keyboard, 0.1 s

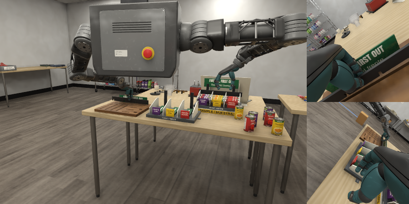R 407 195 1146, 0 100 0, -94 0 35, 49, tips 15 15 124, 21 79 126, 4 79 125, -13 79 122. L -187 366 1599, 7 99 15, -38 17 -91, 0, tips 15 -39 124, 23 -54 125, 6 -53 125, -10 -41 58. Base. Camera 431, 0 24 97, 100 0 0

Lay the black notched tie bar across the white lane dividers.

L> r10
